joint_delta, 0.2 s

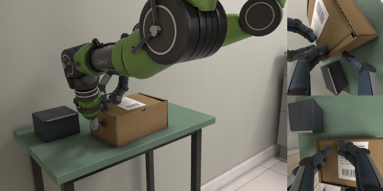R joints -16 3 85 49 -59 89, 541 -6 121, 33 17 -93, -6 -98 -21, 14, tips 0 -17 145, 12 16 146, -12 13 145. L joints -8 -4 87 9 -74 -48, 501 68 87, 47 -64 -61, -36 49 -79, 38, tips 0 27 145, 12 -28 146, -12 -30 146. Torso joints 776. Base. Camera -166 586 387, 66 -70 -28, -74 -67 -4

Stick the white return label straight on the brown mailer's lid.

R524463534512483480502t500500500i500500500m500506503 L499503495501500503485t500496499i500504499m500505499 B500500500
